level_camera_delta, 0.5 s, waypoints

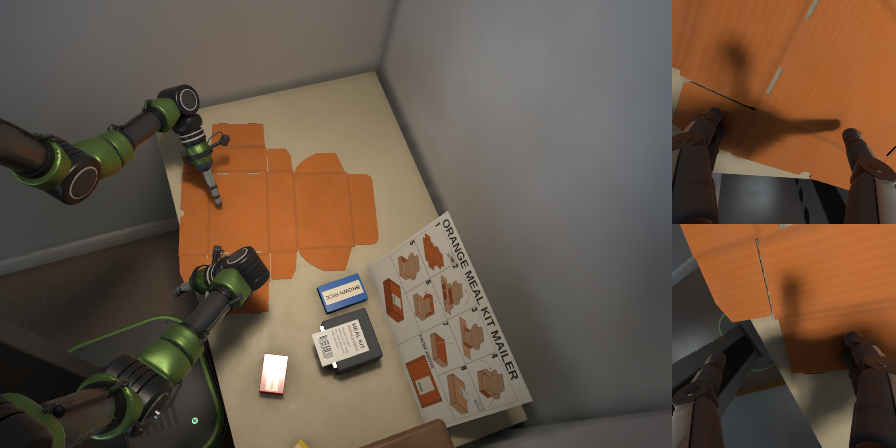R -182 1298 363, -14 99 0, 99 14 -2, 126, tips 0 -75 146, 12 73 147, -12 73 147. L -215 1298 675, 7 99 -13, 48 -15 -87, 126, tips 0 75 145, 12 -74 147, -12 -74 147. Base. Camera 2106, 9 91 40, 100 -10 0

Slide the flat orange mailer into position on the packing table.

R545504484499479501500i500502500m500502499 L487504472499479500500t500500500i500501500m500501500 B500500500
